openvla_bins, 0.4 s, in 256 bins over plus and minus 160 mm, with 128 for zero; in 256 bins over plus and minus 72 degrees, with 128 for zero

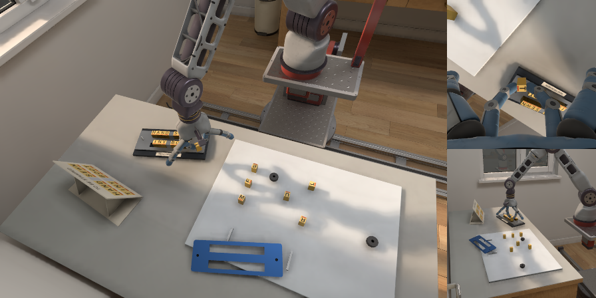R -75 -4 835, 9 57 82, -90 39 -17, 126, tips 18 -102 129, 18 104 128, -18 15 149, -18 -15 150. Camera 758, -8 -57 -82

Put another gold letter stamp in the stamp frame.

74 120 139 134 165 182 255 128 128 128 128 128 128 128 128 128 128 128 128
